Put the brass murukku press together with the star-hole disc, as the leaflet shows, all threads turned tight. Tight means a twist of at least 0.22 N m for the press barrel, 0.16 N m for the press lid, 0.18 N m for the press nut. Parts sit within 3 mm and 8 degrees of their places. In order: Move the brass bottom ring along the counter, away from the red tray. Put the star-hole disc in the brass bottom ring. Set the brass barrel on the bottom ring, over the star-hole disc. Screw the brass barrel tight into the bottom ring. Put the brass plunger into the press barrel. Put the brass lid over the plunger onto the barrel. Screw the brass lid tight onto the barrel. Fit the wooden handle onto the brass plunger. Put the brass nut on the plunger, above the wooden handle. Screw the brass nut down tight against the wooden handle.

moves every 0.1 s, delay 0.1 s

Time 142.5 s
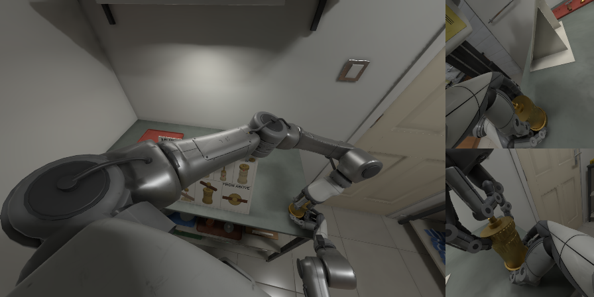C547 R579668312453552571584501554037t513514634i516587635m507548568r489546560e558646177 L578646314501600500598499521055t513485634i526414635m506413635r489456568e527568327 E532547

Rt497527495 L498499499501554500500t501478497i499510499r500500497
Rt497527495 L498499499501554500500t501478497m500509498r500499497
Rt497526495 L498499499501555500500t501478497r500499497
Rt497526495 L497499499501555500500t501478497r500499497
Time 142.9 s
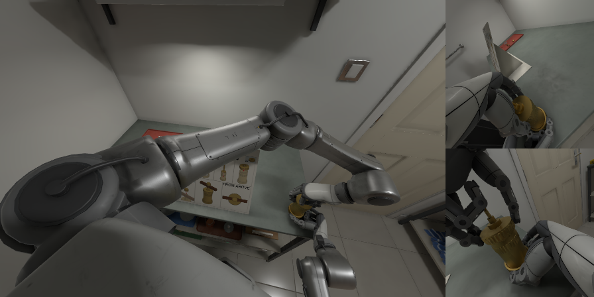C547 R579668312454552571584501554037t513514634i516587635m507548568r489546560e558646177 L578646314501600500589499454055t513486634i526415635m507414635r489456564e529560326 E532547

Rt497526495i503472494 L497500500501554500500t501478497
Rt497527495 L497500500501554501500t501478497r500499498
Rt497526495 L497499500501554501500t501478497
Rt498526495 L497500500500554500500t501478497r500499499
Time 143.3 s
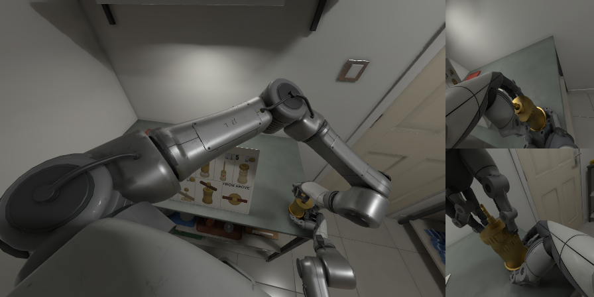C547 R579668312454552571584500554037t513514634i517587635m507548568r489546560e558646178 L579646314501600500529500404055t513486634i526415635m507414635r489455561e528548329 E532547

Rt497526495 L497500500500554500500t501478497i499509499
Rt497526495 L497500501500555500500t501478497
Rt498526495 L497500501500555500500t501478497
Rt498526495 L497500501500554500500t501478497
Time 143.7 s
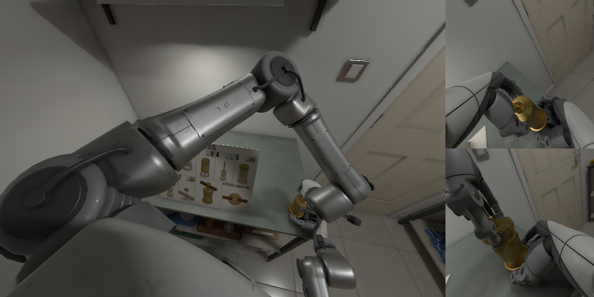C547 R579668312454552571584501554037t513514634i517587635m507548568r489546560e558646178 L579646314500600500452500412055t513486634i526415635m507414635r489454560e521537336 E532547

Rt498526495 L497500501500554499500t501478497e478479515
Rt498526495 L497500501500549499500t501478497
Rt498526495 L497499502500540500500t501478497
Rt498526495 L497500502500526500500t501478497
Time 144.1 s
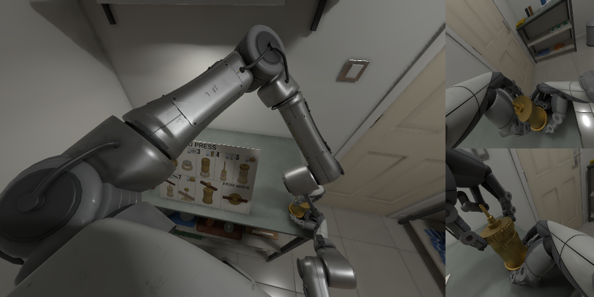C547 R580668312454552571584501554037t513514634i517587635m507548568r489546560e559646178 L579646313501600501403501477055t513485634i526415635m507413635r489454560e513526342 E532547

Rt498526495 L497500502499512500500t500478496
Rt498526495 L498500501499503500500t500479496
Rt498526495 Lt500479496
Rt498526495 L499499500500500500500t500480497i498511499
